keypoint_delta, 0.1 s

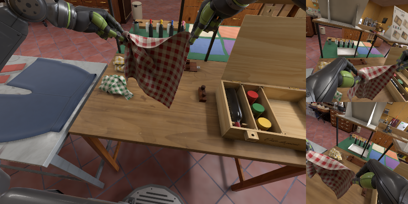R 119 186 401, -35 94 1, 7 1 100, 0, tips 16 43 125, 16 52 126, 7 45 63, -10 43 56, -22 42 51. L -97 195 427, 76 64 -11, -14 0 -99, 0, tips 16 -45 124, 16 -59 125, 6 -45 63, -10 -43 56, -22 -42 51. Base. Head 8 50. Camera 529, 0 77 64, 100 0 0

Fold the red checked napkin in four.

R495485500494498501494498501t504538481i508463478m500500500r500500500l500500500 L499524500505494496506493505t504467482i506531484m500500500r500500500l500500500 B500500500 E500500
